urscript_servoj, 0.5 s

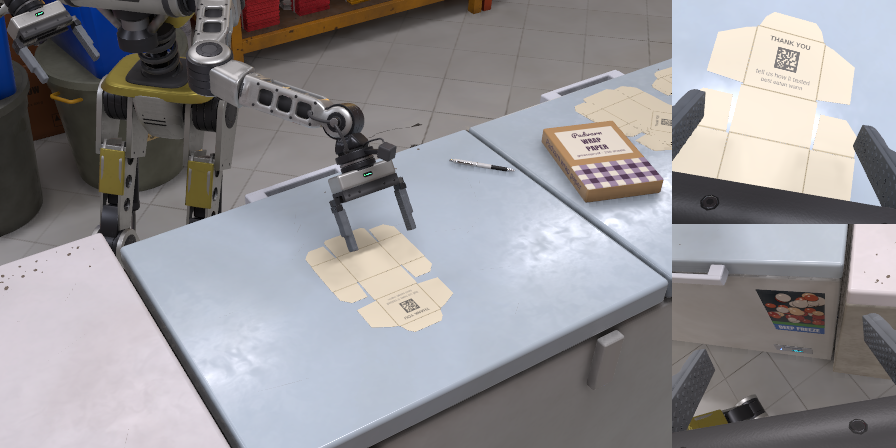R joints 67 33 -45 140 -107 84 31, 330 2 251, 33 68 -66, 90 -44 0, 110. L joints 85 12 94 65 119 53 -42, 511 672 94, 45 44 -77, 71 -70 2, 110. Torso joints 405. Camera 1677 906 1044, -76 -21 -62, -25 97 -1
servoj([1.1612, 0.5720, -0.7899, 2.4370, -1.8707, 1.4643, 0.5392]) # right
rq_move(0) # right
servoj([1.4821, 0.2131, 1.6467, 1.1351, 2.0754, 0.9331, -0.7260]) # left
rq_move(0) # left
set_torso([0.405])

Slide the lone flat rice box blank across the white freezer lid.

servoj([1.4078, 0.2701, 1.6789, 0.9947, 2.1100, 0.8466, -0.7021]) # left
